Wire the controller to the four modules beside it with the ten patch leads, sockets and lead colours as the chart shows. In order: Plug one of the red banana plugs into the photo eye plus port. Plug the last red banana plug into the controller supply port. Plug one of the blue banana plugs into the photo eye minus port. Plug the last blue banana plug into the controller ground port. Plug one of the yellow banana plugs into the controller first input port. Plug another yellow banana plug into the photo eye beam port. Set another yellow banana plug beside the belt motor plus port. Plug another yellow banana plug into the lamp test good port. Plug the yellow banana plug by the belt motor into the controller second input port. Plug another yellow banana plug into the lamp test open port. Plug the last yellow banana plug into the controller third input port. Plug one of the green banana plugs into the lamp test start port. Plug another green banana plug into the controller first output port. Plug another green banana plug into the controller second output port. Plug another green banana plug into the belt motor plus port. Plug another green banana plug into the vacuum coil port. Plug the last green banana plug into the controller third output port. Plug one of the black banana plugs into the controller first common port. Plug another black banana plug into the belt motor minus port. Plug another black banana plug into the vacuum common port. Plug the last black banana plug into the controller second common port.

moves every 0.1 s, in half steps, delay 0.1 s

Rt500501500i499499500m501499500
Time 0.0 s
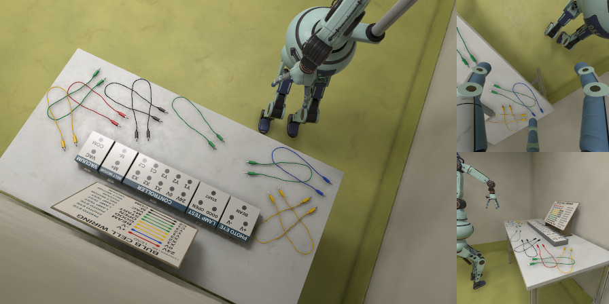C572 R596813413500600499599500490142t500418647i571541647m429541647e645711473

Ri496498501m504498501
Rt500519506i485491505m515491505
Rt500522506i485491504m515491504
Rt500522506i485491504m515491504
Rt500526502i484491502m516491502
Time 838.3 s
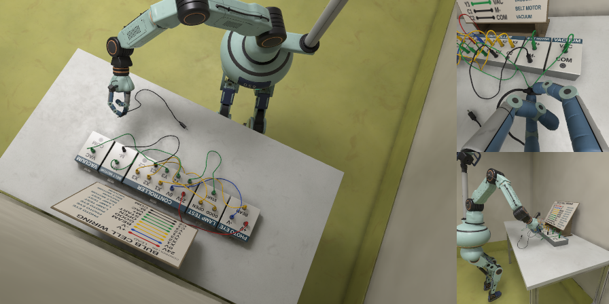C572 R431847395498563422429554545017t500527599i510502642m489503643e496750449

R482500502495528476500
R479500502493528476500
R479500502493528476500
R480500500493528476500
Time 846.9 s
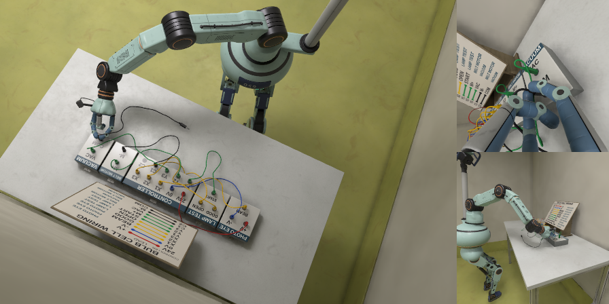C572 R409860375483547413509588546016t500528601i508495644m491495644e486776442

Ri493508500
R501516501i493509500
Rt500500498m509508499
hold
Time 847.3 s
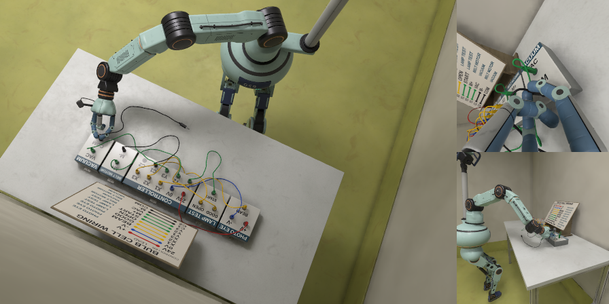C572 R409860375483547413509588546017t500528601i508494644m491494644e485776442

R500512500
R501492499
R500474497
R500478497
Rt500500501i492499496m509498495
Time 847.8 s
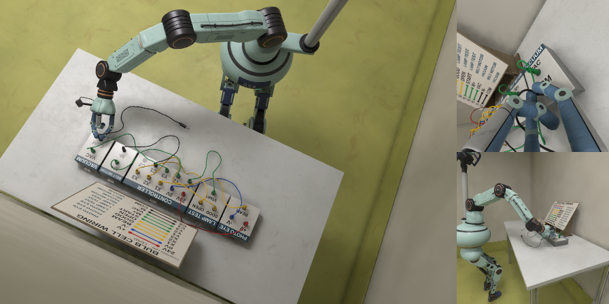C572 R409857375483548414510588547016t500528600i509504647m491503647e486774442

Ri491494494m510494494
Rt500500502
Rt500500501m509496495
Rt500499498i491495495
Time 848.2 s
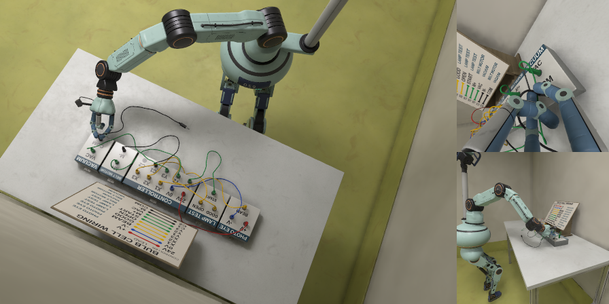C572 R409857375483548414510588547015t500528602i509504647m492502646e487773442

R499496501m509498496
R500494503
hold
hold
Rt500501501
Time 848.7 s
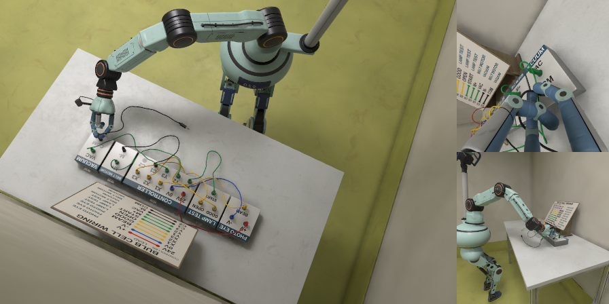C572 R409856375483548414510588547014t500528600i508504647m492502646e487773442

hold
R500498500t500501502i506504500m494504500
hold
Ri506503500m494503500
Rt500499498i506504499m494504499
Ri507504500m493505500
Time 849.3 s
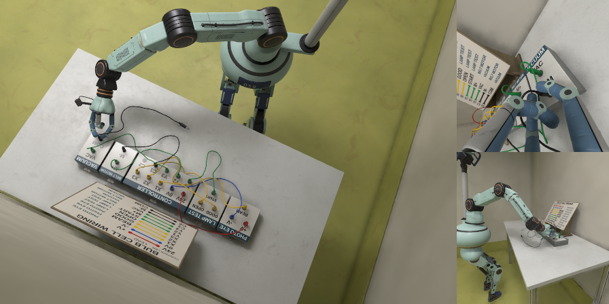C572 R409856375483548414510588547023t500528602i514507646m486506646e487773442

Rm494505501
Ri503502501
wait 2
Rt500501501m500501500
Rt500501502
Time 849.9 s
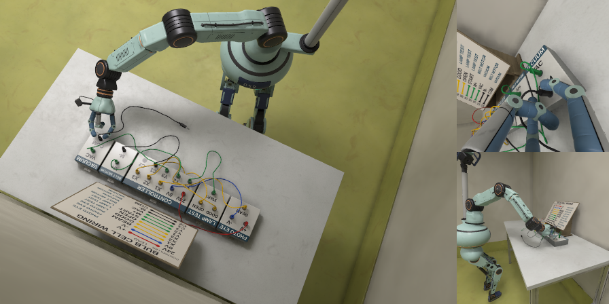C572 R409856375483548414510588547033t500528601i520511647m480511647e487773442

Rt500501502
Rt500500502
Rt500500501
hold
R500502500
hold
R500502500
hold
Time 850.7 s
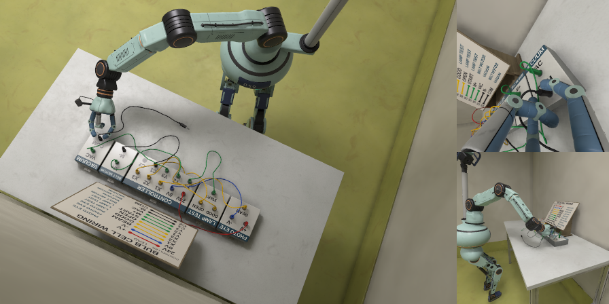C572 R409856375483548414510588547033t500528603i520511647m480512647e487773442

hold
R505484527501506496500
R512470554503508494500
R513464558504502504500
R512470551509494514500
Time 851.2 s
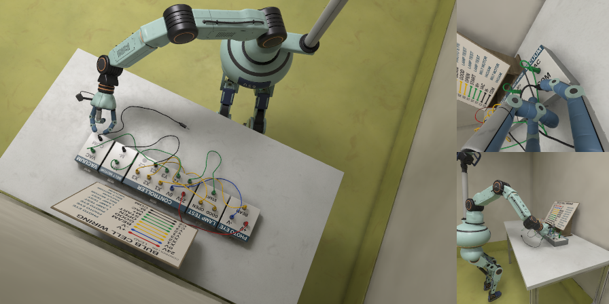C572 R410853381481549415513587547033t500528602i520511647m480512647e488767444

R513480538510486521500
R517488525512480525500
R524494515513478527500
R528498511513476527500
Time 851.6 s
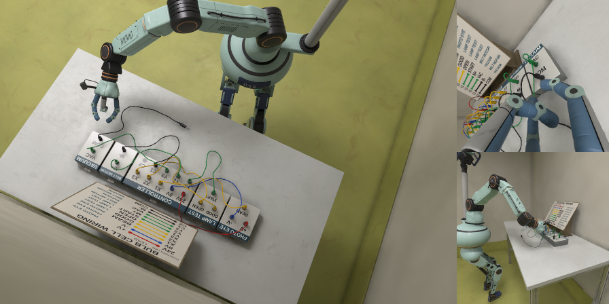C572 R414848390481552417492584554033t500528602i520511647m480512647e492758448

R530502507513474524500
R528502505513474524500
R528504505512472525500
R528504505510472527500
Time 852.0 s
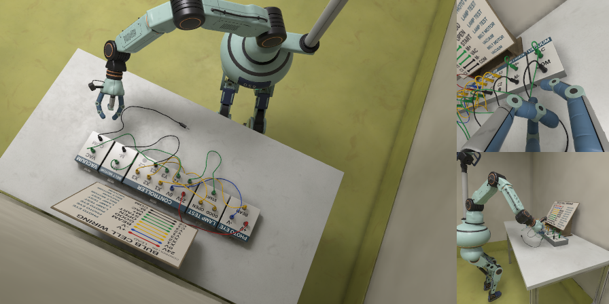C572 R420849391485557419469575558033t500528602i520511647m480512647e493755448

R527502504509472525500
R528502502510472524500
R527504501509472523500
R525504503507472524500
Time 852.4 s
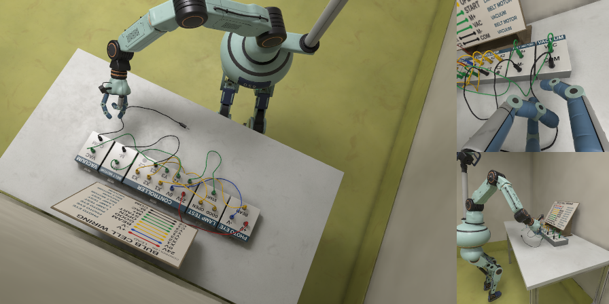C572 R426850393490560421444562554033t500528602i520511647m480512647e495752448

R525504503507472524500
R525504503507470524500
R524504501507470524500
R524504501506472523500
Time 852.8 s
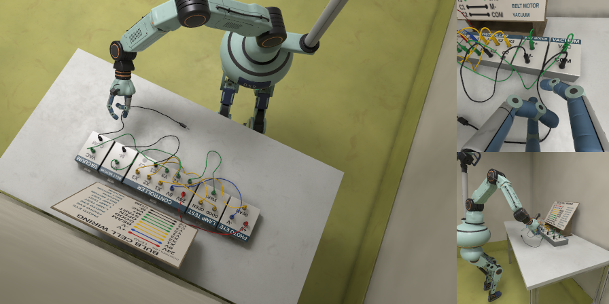C572 R432851393495563423422546543033t500528603i520511647m480512647e497750447

R524502501506470523500
R523502503506470523500
R523504503506470523500
R524506501505470521500
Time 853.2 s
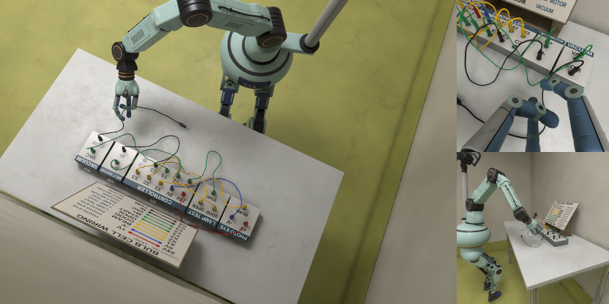C572 R437851393500567425408529526033t500528602i520511647m480512647e498749446

R524504501503470523500
R524502501503470523500
R523502503502470521500
R521504501502468521500
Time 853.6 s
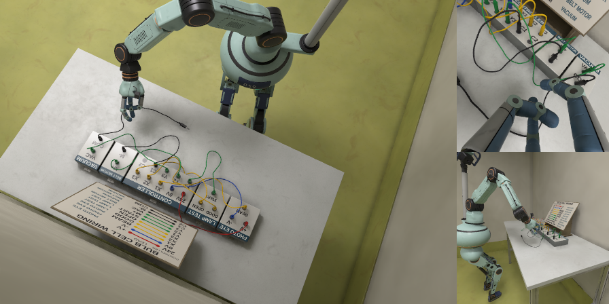C572 R443852394505569428401512504033t500528603i520511647m480512647e500747445

R523504500503468520500
R523504500503468520500
R523504500502468521500
R521504501500470520500
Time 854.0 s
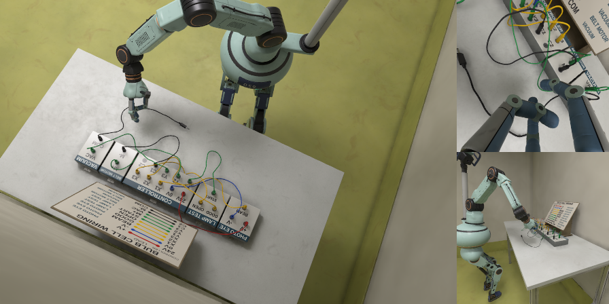C572 R448853394511572432403493477033t500528602i520511647m480512647e501746444

R513502501500482511500
hold
hold
hold
